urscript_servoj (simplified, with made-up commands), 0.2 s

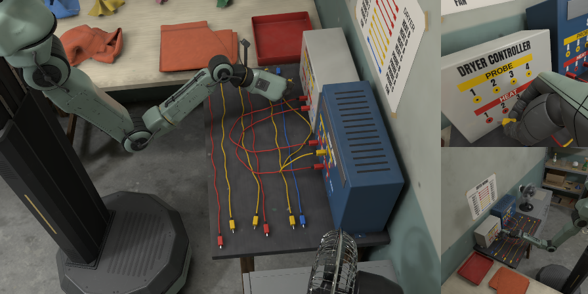R joints -34 17 104 -19 -66 82, 667 354 76, 38 64 -66, 85 -52 -2, 0, tips 20 42 149, 22 69 150, 8 54 76, -14 51 67. Torso joints 592. Base. Camera 713 -761 1222, -16 58 -80, 98 17 -7
servoj([-0.5898, 0.2885, 1.8069, -0.3234, -1.1438, 1.4270])
rq_move(254)
set_thumb([0.020, 0.042, 0.149])
set_index([0.022, 0.069, 0.150])
set_middle([0.008, 0.054, 0.076])
set_ring([-0.014, 0.051, 0.067])
set_torso([0.592])
set_base([0.000, 0.000, 0.0000])

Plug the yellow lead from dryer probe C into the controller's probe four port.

servoj([-0.6186, 0.2973, 1.8288, -0.4759, -1.2366, 1.5686])
rq_move(255)
set_thumb([0.022, 0.062, 0.142])
set_index([0.025, 0.050, 0.143])
set_middle([0.008, 0.053, 0.076])
set_ring([-0.014, 0.051, 0.068])
set_base([0.000, 0.000, -0.0004])
